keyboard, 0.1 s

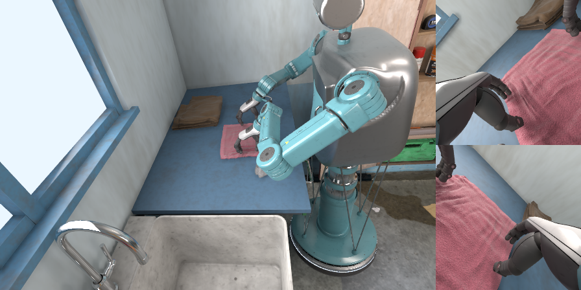R 33 750 1132, -2 100 0, -100 -2 9, 56, tips 15 12 124, 21 82 126, 4 82 125. L 12 751 912, -2 100 0, 100 2 -9, 56, tips 15 -12 124, 21 -82 125, 4 -82 125. Base. Camera 1634, -11 61 79, 99 17 0

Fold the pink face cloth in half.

R> f3 w1 L> f4 w1
